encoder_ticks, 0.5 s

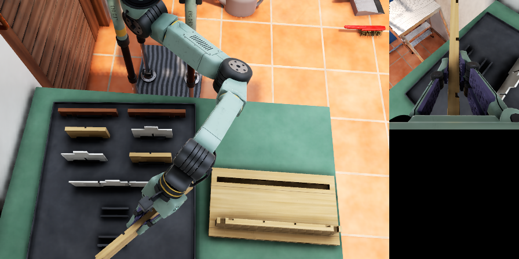R joints -57 90 61 81 79 76 20, 878 66 164, 50 -50 -71, -71 -70 0, 15. Torso joints 594. Base. Camera 977 191 1048, -38 -1 -93, -7 100 2
1405,3073,2744,2972,2949,2916,2271,15,594,0,0,2048

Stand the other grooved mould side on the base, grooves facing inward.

1292,3106,2758,3102,3051,2880,2001,0,595,0,0,2048
